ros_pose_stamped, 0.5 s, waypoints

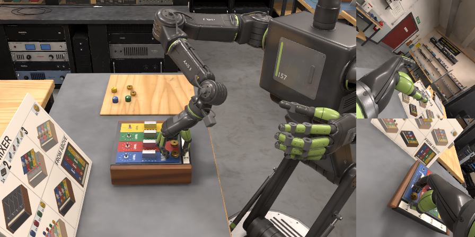R 463 -102 90, -1 1 -100, 85 -52 -1, 32, tips 15 23 124, 24 70 125, 7 70 125, -10 41 64, -21 39 59. L 469 257 419, 63 -77 9, -76 -64 -13, 96, tips 15 12 123, 21 -106 124, 4 -106 125, -13 -107 122, -28 -104 102. Base. Camera 951 600 782, -48 -68 -55, -82 57 2
right_pose: {position: {x: 0.4632, y: -0.1023, z: 0.0900}, orientation: {x: -0.872, y: -0.490, z: 0.003, w: 0.007}}
right_gripper: {position: 0.0319}
right_thumb: {thumb_x: 0.0150, thumb_y: 0.0233, thumb_z: 0.1244}
right_index: {index_x: 0.0239, index_y: 0.0702, index_z: 0.1251}
right_middle: {middle_x: 0.0066, middle_y: 0.0703, middle_z: 0.1251}
right_ring: {ring_x: -0.0096, ring_y: 0.0407, ring_z: 0.0637}
right_little: {little_x: -0.0212, little_y: 0.0391, little_z: 0.0592}
left_pose: {position: {x: 0.4691, y: 0.2569, z: 0.4188}, orientation: {x: 0.588, y: -0.329, z: 0.687, w: 0.272}}
left_gripper: {position: 0.0960}
left_thumb: {thumb_x: 0.0150, thumb_y: 0.0120, thumb_z: 0.1231}
left_index: {index_x: 0.0211, index_y: -0.1056, index_z: 0.1242}
left_middle: {middle_x: 0.0040, middle_y: -0.1062, middle_z: 0.1253}
left_ring: {ring_x: -0.0126, ring_y: -0.1069, ring_z: 0.1215}
left_little: {little_x: -0.0281, little_y: -0.1044, little_z: 0.1022}
base: {forward: 0.0000, left: 0.0000, turn_left: 0.000}

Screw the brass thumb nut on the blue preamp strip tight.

right_pose: {position: {x: 0.4621, y: -0.1029, z: 0.0896}, orientation: {x: -0.511, y: -0.860, z: 0.002, w: 0.011}}
right_thumb: {thumb_x: 0.0152, thumb_y: 0.0229, thumb_z: 0.1243}
right_index: {index_x: 0.0239, index_y: 0.0703, index_z: 0.1251}
right_middle: {middle_x: 0.0066, middle_y: 0.0704, middle_z: 0.1251}
right_ring: {ring_x: -0.0096, ring_y: 0.0398, ring_z: 0.0661}
right_little: {little_x: -0.0209, little_y: 0.0393, little_z: 0.0595}
left_pose: {position: {x: 0.4691, y: 0.2553, z: 0.4190}, orientation: {x: 0.588, y: -0.329, z: 0.687, w: 0.272}}
base: {forward: 0.0000, left: 0.0001, turn_left: 0.000}
